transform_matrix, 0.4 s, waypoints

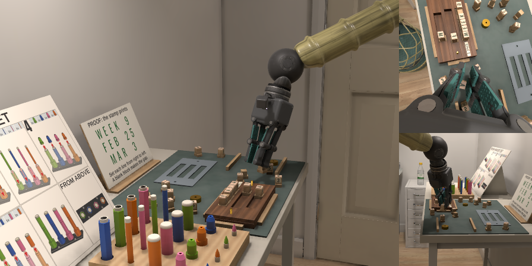R 695 16 850, -9 41 -91, 98 20 -1, 14. Camera -220 688 1236, 84 -47 -27, -49 -87 -3
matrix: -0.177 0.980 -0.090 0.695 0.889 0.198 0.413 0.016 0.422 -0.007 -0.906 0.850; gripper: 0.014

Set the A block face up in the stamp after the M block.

matrix: -0.354 0.920 -0.169 0.647 0.834 0.393 0.387 0.054 0.422 -0.004 -0.906 0.883; gripper: 0.012
